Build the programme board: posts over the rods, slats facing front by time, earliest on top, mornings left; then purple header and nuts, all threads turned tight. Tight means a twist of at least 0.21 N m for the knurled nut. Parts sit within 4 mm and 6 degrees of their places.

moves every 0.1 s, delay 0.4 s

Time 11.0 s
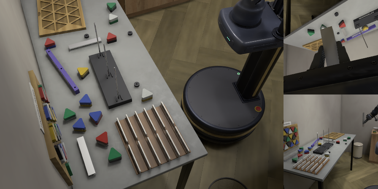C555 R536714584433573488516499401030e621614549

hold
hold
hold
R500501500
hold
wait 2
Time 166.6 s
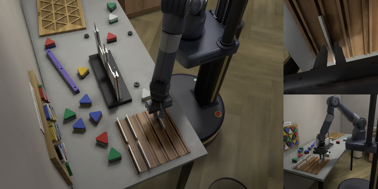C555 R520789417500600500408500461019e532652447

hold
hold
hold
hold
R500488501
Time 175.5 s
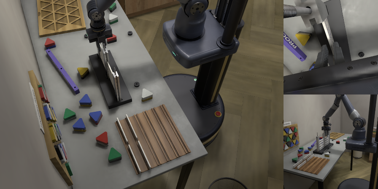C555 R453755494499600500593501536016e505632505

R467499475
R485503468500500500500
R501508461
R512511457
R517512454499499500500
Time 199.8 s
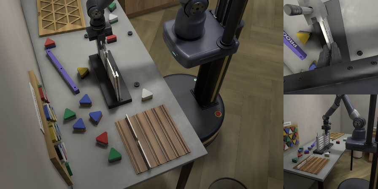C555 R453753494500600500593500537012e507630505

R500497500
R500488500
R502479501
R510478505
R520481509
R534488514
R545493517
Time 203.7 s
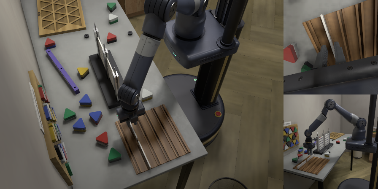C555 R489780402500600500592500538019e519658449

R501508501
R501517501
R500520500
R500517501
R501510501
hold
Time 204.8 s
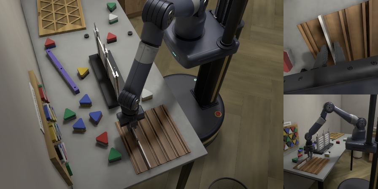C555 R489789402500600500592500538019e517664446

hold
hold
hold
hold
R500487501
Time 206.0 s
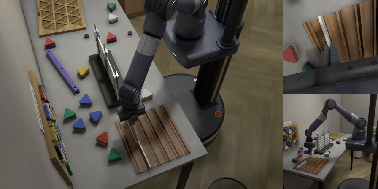C555 R490776403499600499593501536004e520656450

R515470525500519500500
R514472525500519500500
R512474524501519499500
R510476524501519499500
R508478524500519500500
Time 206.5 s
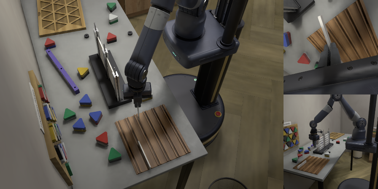C555 R497757414499600500600501504004e527638462

R507480523500518500500
R505481523500519500500
R502484522500519500500
R501486522501519500500
R500487522501519499500
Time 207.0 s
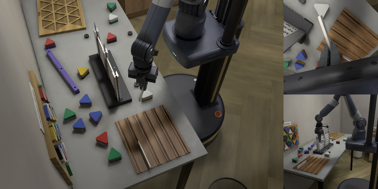C555 R503745427500600500595500469004e535626475

R499488521500519499500
R499488521500519500500
R498489519500519500500
R497490519500519500500
R496490517501519500500
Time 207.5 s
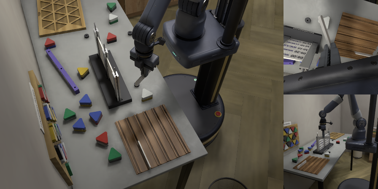C555 R504736439500600500578500437004e540620487

R495491516501518500500
R493492514500518500500
R492493513500519500500
R491493511500519500500
R490494509500519500500
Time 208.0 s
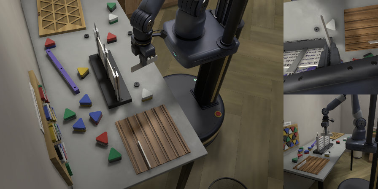C555 R503731448500600500550500413004e543616496

R489494508500519500500
R488495507501519500500
R486496505501519501500
R485498504500519501500
R485497503500519500500
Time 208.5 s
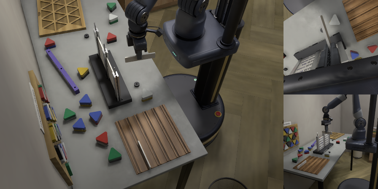C555 R498728454500600500517500401004e544615500

R485497503500519500500
R485498502500519500500
R484498502500519500500
R484497502500518500500
R485497503500519500500
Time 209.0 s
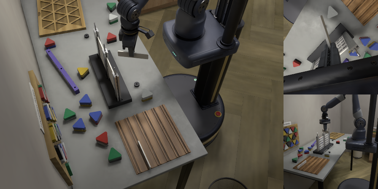C555 R490726456500600500480500402004e542616500

R485498503500519500500
R484498503500519501500
R484497502500519501500
R485497502500519500500
R485497503500519500500
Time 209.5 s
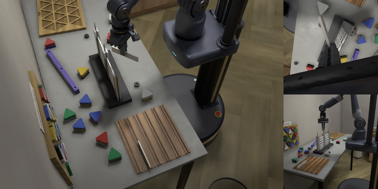C555 R482725457500600500447500415004e537617499

R485498503500519500500
R485498503500518500500
R485497503500518500500
R488497502500515500500
R492499501500510500500
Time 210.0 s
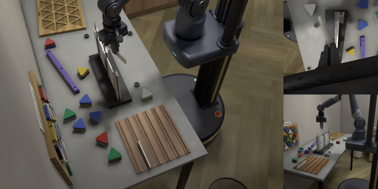C555 R473723459500600500420500440004e533619498

R496499501500505500500
hold
hold
hold
hold
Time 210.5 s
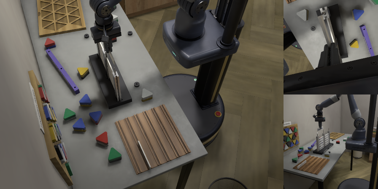C555 R467723459500600500407500463004e528620497

R501500501
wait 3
R499508504500500501500
R497518507
R498526506
R500529502
R500524501
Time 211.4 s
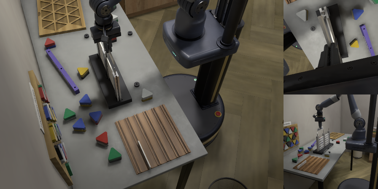C555 R467723459500600500407500463004e528620497

R501516501
R501512501
R500512500
R500512501
R501512501
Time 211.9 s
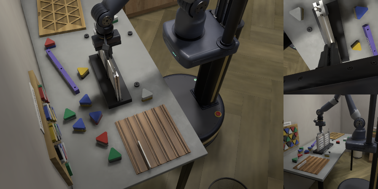C555 R466736461500600500407500463004e523624494

R501511501
R501510501
R500506501
hold
hold
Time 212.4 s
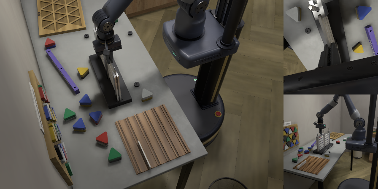C555 R466743461500600500407500463004e519626492

hold
R501500501500500500512
hold
hold
R500499500
hold
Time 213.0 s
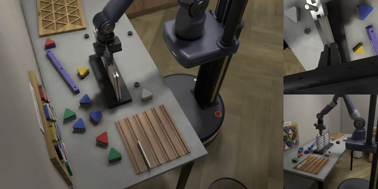C555 R466745461500600500407500463004e518627491

hold
R501493501
R501483501
R501470501
R501457500
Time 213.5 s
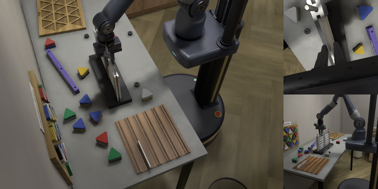C555 R466745461500600500407500463016e517627491

R503455494
R507462483
R512475470
R517488459
R520501453
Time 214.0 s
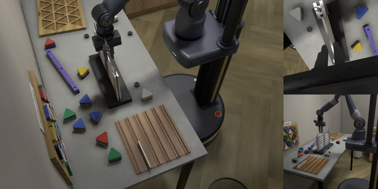C555 R466733461499600500407500463016e524623495

R521510452
R520518454500500499503
R519526457
R517530460499499500500
R517530460
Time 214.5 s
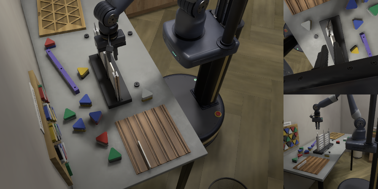C555 R473722443499600500407500463016e529622490

R518530461
R518531461
R517531461
R517531459
R518530460
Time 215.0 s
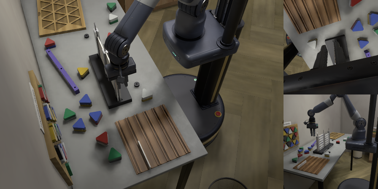C555 R482736419500600500407500463019e527630474

R518530461
R517531462
R517533462500499500500
R516534463
R515534465
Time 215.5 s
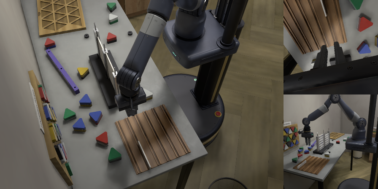C555 R492753397500600500407500463019e526645456

R513531473
R508526484
R503517493
R501507498
R501500500
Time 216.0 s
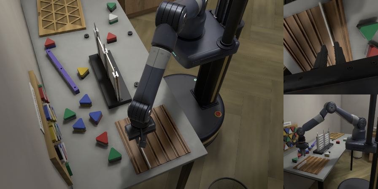C555 R500772375500600501408500462019e528666440

hold
hold
hold
hold
hold
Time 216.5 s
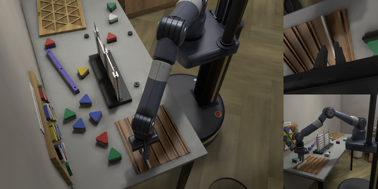C555 R503780370500600500408500462019e529674436

R500498502
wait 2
R500499501
R500501501
R500508501
R500516501499499501500
R500519501
R500516501
R500509501
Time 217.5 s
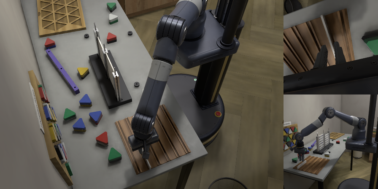C555 R502780371500600500408500462019e529674436

hold
hold
R501499501500500500481
hold
hold
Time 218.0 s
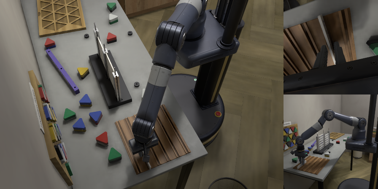C555 R502788371499600500408499461019e528680434

hold
hold
hold
hold
hold
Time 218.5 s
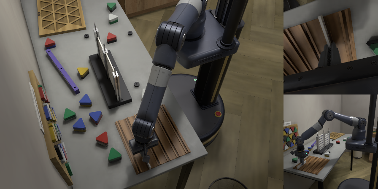C555 R502788370499600500408499461004e528680434

R500488501
R500475502
R499460504500498500500
R497453507500494500500
R494454512500489500500
R492462518500484499500
R490466520500482499500
R490466520500482500500
